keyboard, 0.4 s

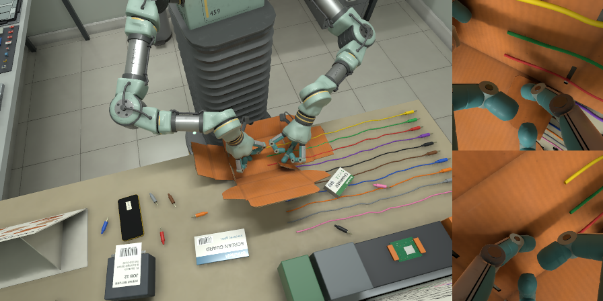R 20 929 487, 30 95 2, 64 -19 -74, 11, tips 0 2 145, 17 10 109, -17 9 108. L 139 907 467, -35 81 -47, 48 59 65, 10, tips 0 0 147, 17 -9 108, -17 -10 108. Base. Camera 944, -6 87 49, 100 7 0

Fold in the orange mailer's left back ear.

R> z20 L> d41 r4 w19 k6 e10 j5
